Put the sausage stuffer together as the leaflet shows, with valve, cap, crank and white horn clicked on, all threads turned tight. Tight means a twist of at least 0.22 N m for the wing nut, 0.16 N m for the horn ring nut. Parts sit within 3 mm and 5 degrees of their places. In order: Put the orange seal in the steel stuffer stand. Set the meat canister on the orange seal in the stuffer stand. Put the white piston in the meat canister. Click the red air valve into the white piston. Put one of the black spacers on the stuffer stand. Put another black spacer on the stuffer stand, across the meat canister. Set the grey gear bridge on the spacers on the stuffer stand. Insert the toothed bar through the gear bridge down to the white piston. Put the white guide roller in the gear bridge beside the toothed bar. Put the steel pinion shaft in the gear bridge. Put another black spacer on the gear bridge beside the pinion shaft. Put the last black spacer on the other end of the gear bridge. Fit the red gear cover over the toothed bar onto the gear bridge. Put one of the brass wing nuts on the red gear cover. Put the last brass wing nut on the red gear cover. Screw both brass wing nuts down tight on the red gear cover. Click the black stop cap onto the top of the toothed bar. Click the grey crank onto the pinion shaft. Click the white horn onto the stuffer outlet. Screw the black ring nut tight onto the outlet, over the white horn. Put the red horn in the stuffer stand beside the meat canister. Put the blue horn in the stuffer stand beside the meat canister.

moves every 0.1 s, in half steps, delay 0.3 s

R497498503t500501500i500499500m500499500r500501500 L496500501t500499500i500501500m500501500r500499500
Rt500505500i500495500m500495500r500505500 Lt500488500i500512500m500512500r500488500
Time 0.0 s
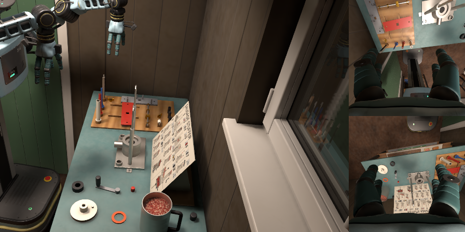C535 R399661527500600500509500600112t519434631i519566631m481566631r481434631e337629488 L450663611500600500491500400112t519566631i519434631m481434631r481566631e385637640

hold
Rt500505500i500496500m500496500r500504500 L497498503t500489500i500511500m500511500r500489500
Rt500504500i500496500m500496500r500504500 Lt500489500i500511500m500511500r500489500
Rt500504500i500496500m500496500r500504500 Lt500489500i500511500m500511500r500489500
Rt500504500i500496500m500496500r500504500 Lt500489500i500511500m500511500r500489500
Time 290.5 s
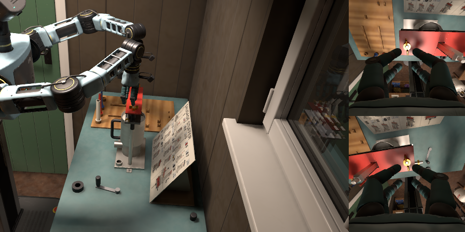C535 R476683530500600500491500400021t519481631i519518631m481518631r481482631e432646470 L474683574500600500507500400021t519518631i519482631m481482631r481518631e415640622

R499540499501508499500 L497538500500504500500
R500528506501544499500 L497528506500534500500
R503514511501586499500 L499514510499570499500
R504504516500618500500 L500504514499596499500e497504506
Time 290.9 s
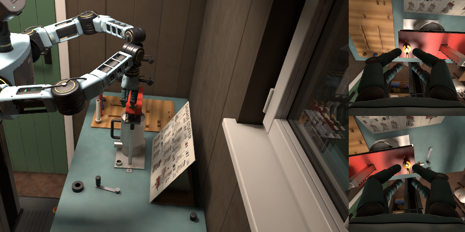C535 R476687530500600500491500400021t519481631i519518631m481518631r481482631e432648469 L474687574500600500508500400021t519518631i519482631m481482631r481518631e415641622

R509500517500632500500 L502500516500608500500
R511500514500636500500 L504498516500610500500
R514498511500638500500 L507498513500598500500
R517500505500638500500 L501496501500526500500
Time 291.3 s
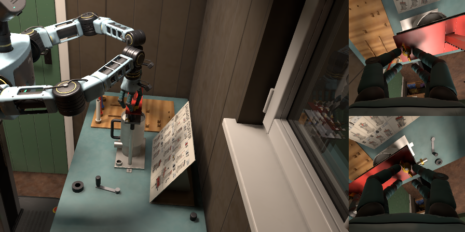C535 R477690532500600500446500416021t519481631i519518631m481518631r481482631e433649470 L474690576500600499469499405021t519518631i519482631m481482631r481518631e415644624

R517498503500622500500t500501500 L493490490500444500500
R504496499501544499500 L488482480501382499500
R489490497501454499500 L488476475501356499500
R477484492501386499500 L493476473500348500500e505476480
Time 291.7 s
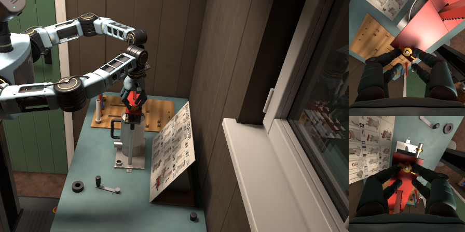C535 R480690534500600500402500479022t519481631i519519631m481518631r481482631e432648475 L476690578499600500435499424021t519518631i519482631m481482631r481518631e415644624

R476478488500358500500 L498476473500346500500
R479476482500348500500 L505484474500346500500
R481476479500346500500 L511488477500346500500
R486482478500346500500 L514496480500346500500
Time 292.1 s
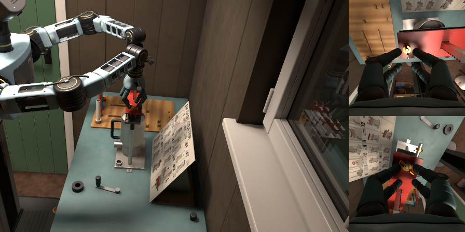C535 R479689534500600500409500458021t519482631i519519631m481518631r481482631e432648475 L474686574500600500509500400021t519518631i519482631m481482631r481518631e415642623

R490490476500346500500 L517496486500346500500
R495494473500346500500 L518498490500346500500e510486470
R501498473500346500500 L521498496500344500500
R507498476500346500500 L521498501500344500500
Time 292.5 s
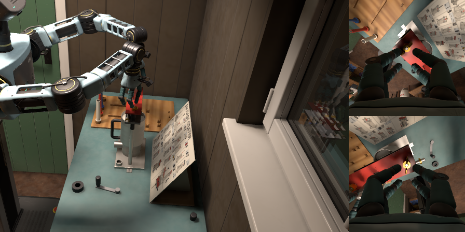C535 R477685531500600500475500403021t519482631i519519631m481518631r481482631e432647471 L477685571500600500583500444021t519518631i519482631m481482631r481518631e417639619

R513500479500344500500 L520498505500346500500
R515500484500344500500 L517500511500346500500
R518500487500346500500 L514504514500354500500
R520500494501346499500 L509516511500394500500
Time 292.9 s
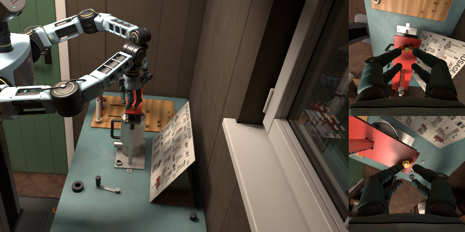C535 R477685527500600500559500419021t519482631i519519631m481518631r481482631e432648467 L480685570500600500595500530021t519518631i519482631m481482631r481518631e418637615

R520504497501354499500 L503528506500450500500
R513516498500394497500 L496530496500528500500
R504528499499450499500 L487522487500592500500
R493530499500528500500 L480510483501634499500e501508504
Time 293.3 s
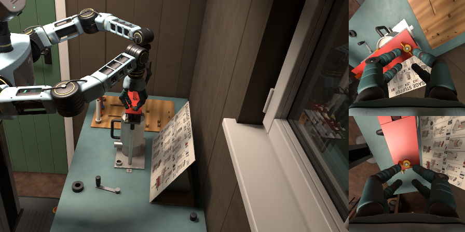C535 R481685525500600500600500495021t519482631i519519631m481518631r481482631e432648468 L483686572500600499549501587021t519518631i519482631m481482631r481518631e418636613

R483522497500592500500 L476504488501650499500
R476512499500632500500 L473500490500654500500
R473504505500648500500 L473500496500654500500
R476502510500654500500 L473500502500654500500
